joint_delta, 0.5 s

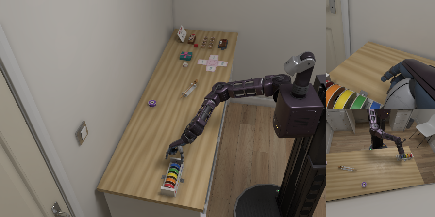R joints 75 19 -96 77 36 -45 107, 631 43 932, 13 50 -86, 97 -25 1, 49, tips 12 -3 105, 12 81 105, 6 36 62, -8 34 55, -18 32 50. Torso joints 716. Base. Camera 595 1140 2271, 5 -74 -67, -100 -1 -7

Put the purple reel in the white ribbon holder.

R500500500500500501500499t500500500i500500500m500500500r500500500l500500500 B511432537
